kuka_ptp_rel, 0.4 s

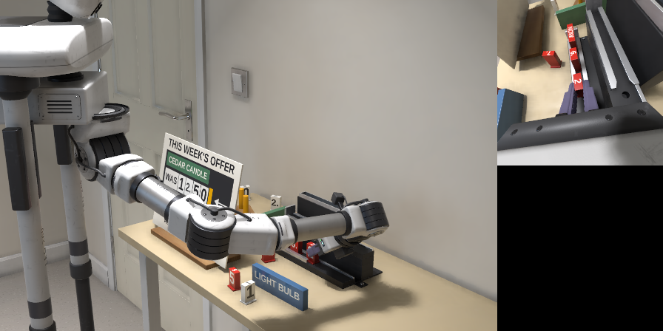R joints 47 76 -88 74 -54 97 -99, 732 41 49, -48 61 -63, 78 63 0, 13. Torso joints 673. Base. Camera 618 -1460 753, -3 95 -31, 100 3 0

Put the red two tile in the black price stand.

PTP_REL {A1 1.24, A2 -0.51, A3 -1.31, A4 6.82, A5 0.03, A6 -4.14, A7 3.96}
GRIP(0.0)
SET_torso({t1 1.4})
